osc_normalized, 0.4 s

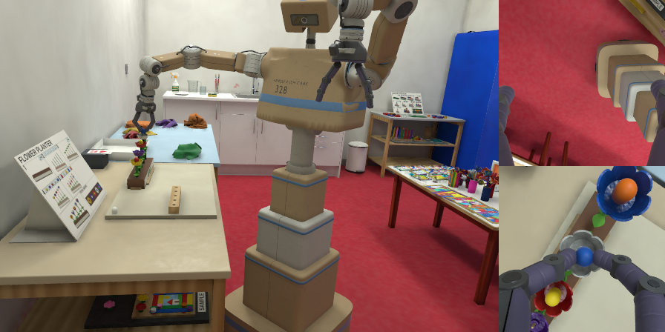R 364 -656 226, -5 -34 -94, -98 18 -1, 12, tips 0 -12 145, 0 17 146. L 417 379 475, 0 0 -100, 0 -100 0, 126, tips 0 75 146, 0 -74 147. Base. Camera 1336 860 562, -73 -63 -27, -67 74 5

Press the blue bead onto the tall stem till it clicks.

[-0.007, 0.002, -0.006, 0.000, 0.000, 0.000, 1.00, 0.000, 0.000, 0.000, 0.000, 0.000, 0.000, 0.000, 0.000, 0.000, 0.000, 0.000, 0.000, -1.00, 0.000, 0.000, 0.000, 0.000, 0.000, 0.000, 0.000, 0.000, 0.000]
